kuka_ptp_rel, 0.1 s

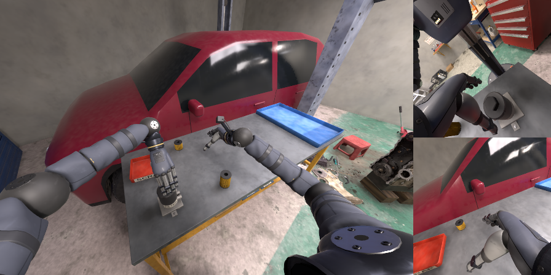R joints 31 45 -26 110 33 -61 86, 623 -230 221, 39 60 -70, 84 -54 0, 96, tips 15 -12 123, 21 106 124, 4 106 125, -13 107 122, -28 104 102. L joints 82 6 -87 57 114 -107 -119, 501 13 176, 0 0 -100, 100 9 0, 96, tips 15 12 123, 21 -106 124, 4 -106 125, -13 -107 122, -28 -104 102. Torso joints 782. Base. Camera 131 -33 656, 73 -29 -62, -36 -93 0

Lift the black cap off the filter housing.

R: PTP_REL {A1 -0.10, A2 0.12, A3 0.09, A4 -0.03, A5 0.14, A6 0.15, A7 -0.05}
L: PTP_REL {A1 0.00, A2 -0.15, A3 0.01, A4 -0.10, A5 -0.03, A6 -0.02, A7 0.06}
